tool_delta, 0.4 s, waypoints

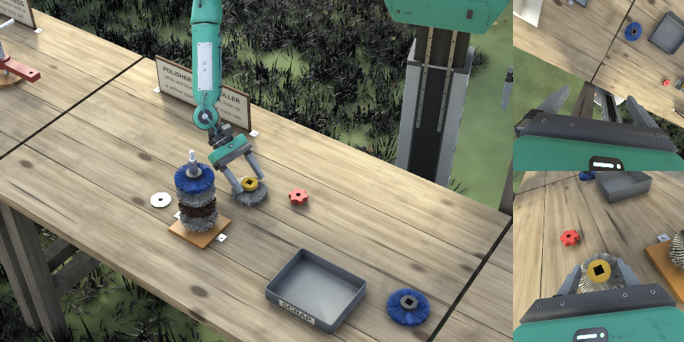R -63 1472 1541, 54 61 -58, -73 1 -68, 66. L 544 1032 1280, 0 100 0, -95 0 32, 110. Camera 1518, -2 68 73, 100 3 0

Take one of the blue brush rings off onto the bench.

R565547385497500502543 L500500500500500500500
